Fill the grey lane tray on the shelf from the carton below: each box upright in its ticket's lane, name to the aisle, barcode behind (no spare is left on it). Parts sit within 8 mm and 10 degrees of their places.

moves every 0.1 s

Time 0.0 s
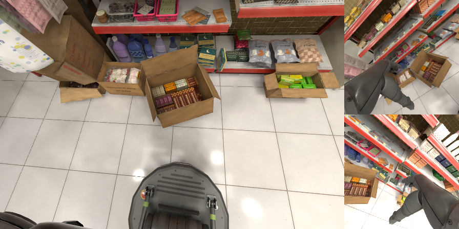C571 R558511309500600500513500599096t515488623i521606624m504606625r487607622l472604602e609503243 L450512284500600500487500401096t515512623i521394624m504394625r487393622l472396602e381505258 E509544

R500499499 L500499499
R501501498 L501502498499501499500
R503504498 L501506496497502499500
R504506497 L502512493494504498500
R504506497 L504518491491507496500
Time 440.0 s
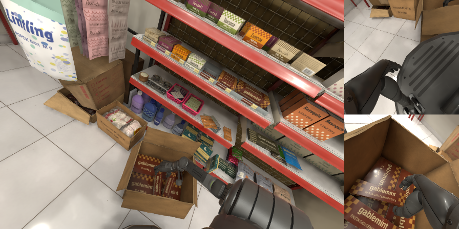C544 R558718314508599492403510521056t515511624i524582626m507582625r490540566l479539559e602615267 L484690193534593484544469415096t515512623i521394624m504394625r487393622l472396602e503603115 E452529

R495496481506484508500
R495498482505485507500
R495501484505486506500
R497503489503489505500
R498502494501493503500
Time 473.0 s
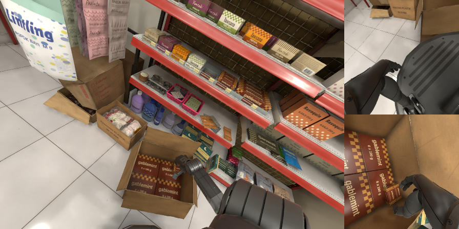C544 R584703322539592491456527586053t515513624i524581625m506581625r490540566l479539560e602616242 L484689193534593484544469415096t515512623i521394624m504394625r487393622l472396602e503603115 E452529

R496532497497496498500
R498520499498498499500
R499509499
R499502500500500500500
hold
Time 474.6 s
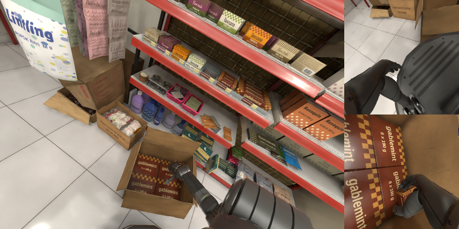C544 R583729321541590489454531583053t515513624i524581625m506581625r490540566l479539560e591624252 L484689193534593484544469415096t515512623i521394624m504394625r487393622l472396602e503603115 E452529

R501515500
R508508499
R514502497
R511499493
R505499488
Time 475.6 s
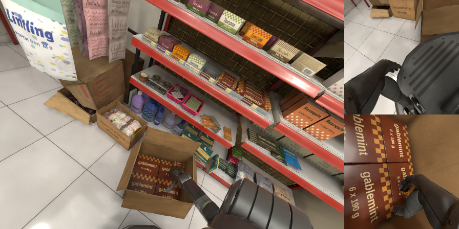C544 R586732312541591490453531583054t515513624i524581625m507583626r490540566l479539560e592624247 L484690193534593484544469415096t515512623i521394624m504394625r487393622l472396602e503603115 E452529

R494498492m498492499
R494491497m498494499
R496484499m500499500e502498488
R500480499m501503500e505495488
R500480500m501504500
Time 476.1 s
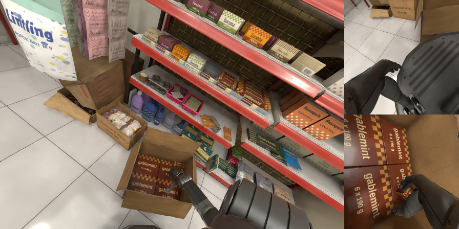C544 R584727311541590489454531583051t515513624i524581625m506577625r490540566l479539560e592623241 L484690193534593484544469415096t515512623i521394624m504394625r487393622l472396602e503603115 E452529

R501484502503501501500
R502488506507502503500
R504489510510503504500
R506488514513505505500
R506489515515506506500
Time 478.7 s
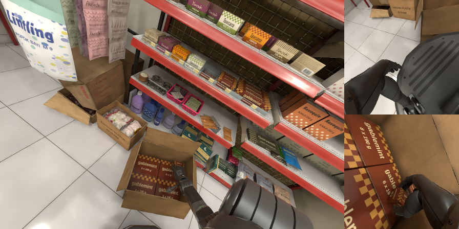C544 R588734323527595516464494593053t515513624i524581625m506580625r490540566l479539560e583628246 L484690193534593484544469415096t515512623i521394624m504394625r487393622l472396602e503603115 E452529

Rt500505500i500498500
Rt501517498i499492499m500493499r500500498l500500498
Rt500502500i500499500m500499500r499500500l500501500
Rt500511498i499493499m500494499r500500498l500500499
Rt500513497i499491499m500492499r500500497l500500497
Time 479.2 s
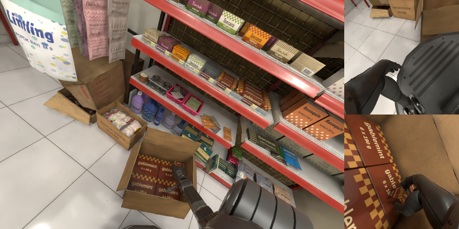C544 R588734323527595516464494593040t516522624i523576625m506576625r490540565l479539559e583628246 L484690193534593484544469415096t515512623i521394624m504394625r487393622l472396602e503603115 E452529

Rt501520495i499488498m500489497l501500497
Rt503530490i499483497m499485496r500500497
Rt504536486i499481495m499483494r500500497l501501498
Rt504537485m499482494l500501498
Rt504539484i498478494m499480493r500500497l500500498
Rr500501497l500500498
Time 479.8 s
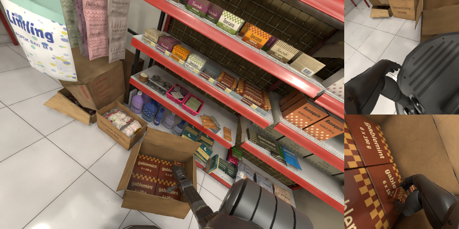C544 R588734323527595516464494593033t515525624i524572625m506572624r490540559l479540554e583628246 L484690193534593484544469415096t515512623i521394624m504394625r487393622l472396602e503603115 E452529

R500498500t504539483l500501498
R498493499r500501498l500501498
R497485499
R498474499
R499466500r499501499l500501499
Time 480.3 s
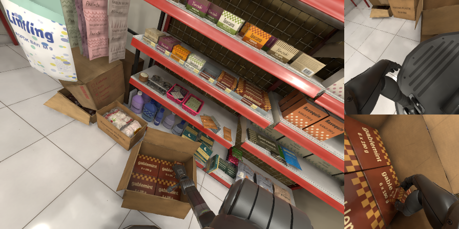C544 R588728323528595516464494593033t515524624i524572625m505572624r490541557l478541552e585626241 L484690193534593484544469415096t515512623i521394624m504394625r487393622l472396602e503603115 E452529

R499470499
R500478500
R500489500t505540483r500502499
hold
hold
hold
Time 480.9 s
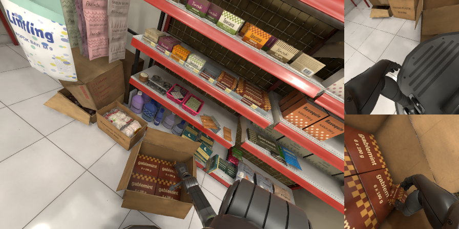C544 R588719323527595516465494593033t515524624i524572625m505572624r490543556l478542551e589623235 L484690193534593484544469415096t515512623i521394624m504394625r487393622l472396602e503603115 E452529

hold
R498493500
R496485501
R492473503501501500500
R486462506501503500500
R481450509502505499500
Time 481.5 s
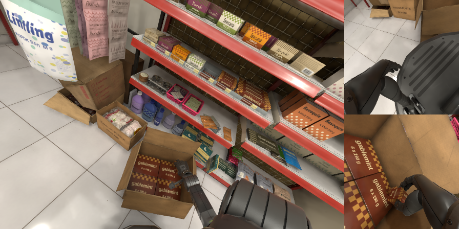C544 R584709324527595516466493594033t515524624i524572625m505572624r490543556l478542551e589622229 L484690193534593484544469415096t515512623i521394624m504394625r487393622l472396602e503603115 E452529

R477443511503507498500
R476439515504508497500e477507487
R477439518504509497500e491504499
R479438521505510496500e505502511
R480437522507510496500e514501521
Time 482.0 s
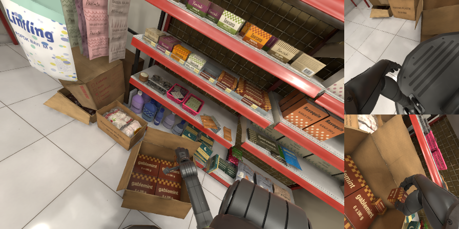C544 R573678332534592518480488597033t515524624i524572625m505572624r490543556l478542551e582624225 L484690193534593484544470415096t515512623i521394624m504394625r487393622l472396602e503603115 E452529

R483438522507511496500e520501532
R485438524507511496500e520501542
R487438525507511496500e505505545
R489437526508511496500e487511545
R490438525508511496500e470515543
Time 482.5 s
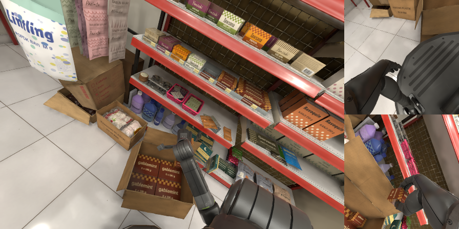C544 R566646345544587523498476597033t516524624i524572625m505572624r490543556l478542551e586626245 L484690193534593484544469415096t515512623i521394624m504394625r487393622l472396602e503603115 E452529

R491436526508511496500e466513548
R492436526507511496500
R493436526507510497500
R492437525507510498500
R492436525507509498500
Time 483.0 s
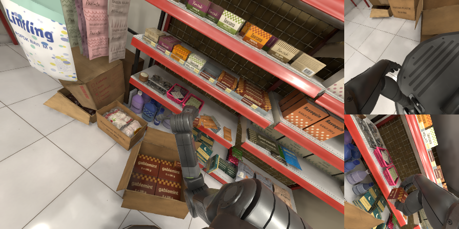C544 R563616357553581525513464592033t516524624i524572625m505572624r490543556l478542551e570629272 L484690193534593484544469415096t515512623i521394624m504394625r487393622l472396602e503603115 E452529

R492436524506509498500
R492435525506508499500e461478557
R492436525506508500500e447476549
R492436526506507501500e440471544
R493437527505506501500e453462543
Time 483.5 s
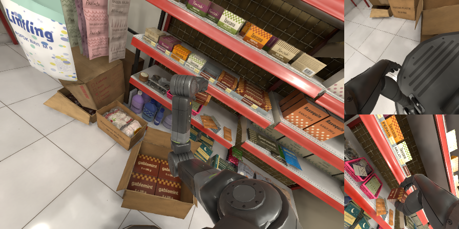C544 R559581371557578524527454584033t516524624i524572625m505572624r490543556l478542551e547617300 L484690193534593484544469415096t515512623i521394624m504394625r487393622l472396602e503603115 E452529

R496439529505505501500
R500449529504504501500
R504461527503503501500
R506474521
R506485514502501500500
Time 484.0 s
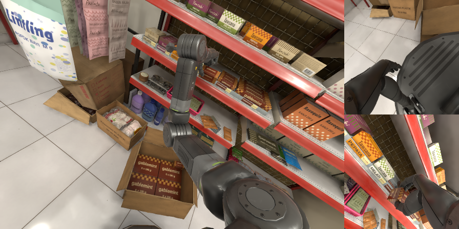C544 R559558385558578524534450580033t516524624i524572625m505572624r490543556l478542551e538597316 L484690193534593484544469415096t515512623i521394624m504394625r487393622l472396602e504603114 E452529

R504493507
hold
hold
hold
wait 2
R499498497
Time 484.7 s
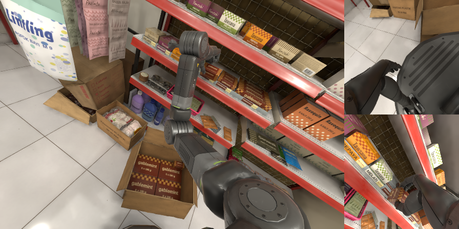C544 R560557387558578525534449579033t516524624i524572625m505572624r490543556l478542551e539596317 L484690192534593484544469415096t515512623i521394624m504394625r487393622l472396602e503603114 E452529

hold
hold
hold
R505499507500499500500
R510499516500498499500
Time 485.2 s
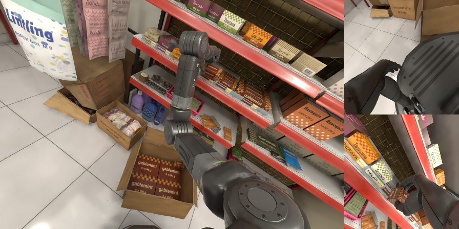C544 R560557388558578525534449579033t516524624i524572625m505572624r490543556l478542551e539596318 L484690193534593484544469415096t515512623i521394624m504394625r487393622l472396602e504603114 E452529

R513500521500498499500
R513500521
R513500521
R512499520
R510499518
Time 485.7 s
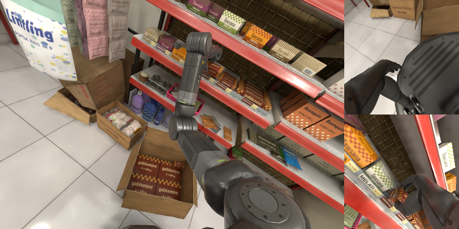C544 R567557400558577525532449580033t516524624i524572625m505572624r490543556l478542551e542592320 L484690192534593484544469415096t515512623i521394624m504394625r487393622l472396602e503603114 E452529

R509500516500500501500
R507503513495500504500
R507505512490501506500t503540482i497478493m501481493
R503504511492501504500
R500502510497500502500
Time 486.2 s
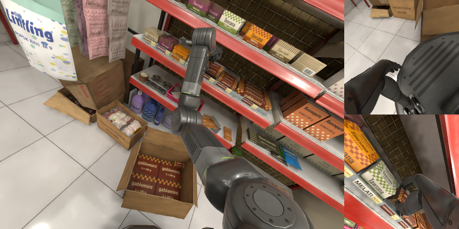C544 R570560407554583517536460584033t515524624i523572625m507572624r490543556l478542551e542585324 L484690192534593484544469415096t515512623i521394624m504394625r487393622l472396602e503603114 E452529

R501502509500500504500
R507504508501500507500
R509503507503500506500
R509502505505500504500
R507502504504500502500t506540483i498479494
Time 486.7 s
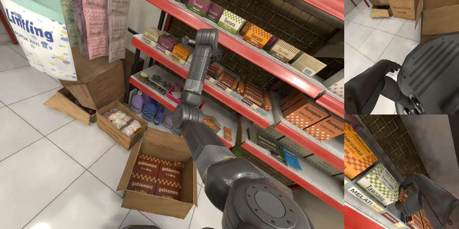C544 R573563412547586519539461583033t514524624i523572625m508572625r490543556l478542551e543583325 L484690192534593484544469415096t515512623i521394624m504394625r487393622l472396602e503603114 E452529

R506503504502500501500t504531489i499484496m499485495
Rt501511498i499494499m500495499
R501500500t499500500i500501500m500501500
Rt499499500i499501500m500501500
Rt499499500i500502500m500502500
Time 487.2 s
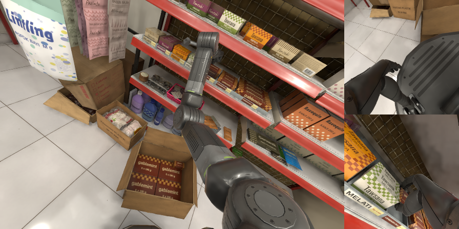C544 R574564413546587520540460582037t514522624i523574625m508574625r490543556l478542551e544584325 L484690192534593484544469415096t515512623i521394624m504394625r487393622l472396602e503603114 E452529

hold
Rt500497499i500504500m500504500
R499498498t500497499
R499497497501500500500i500502500
R499495497502500499500t500499500i500499500
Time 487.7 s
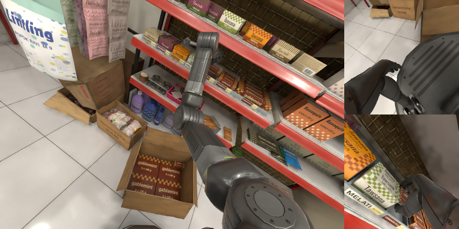C544 R574564413546586521540459582045t514518623i523577625m508578625r490543556l478542551e544584325 L484690192534593484544469415096t515512623i521394624m504394625r487393622l472396602e503603114 E452529

R499494497504500498500t500495500i500501500m500502500r500499502l500499501
R499492497506500497500t501496501m499501500r500496504l501497503
R500490497507500497500m499500500r500499505l500499504
R500490498507500497500i501501500r500499503l500499503
R500493498506500497500r500500506l501499506
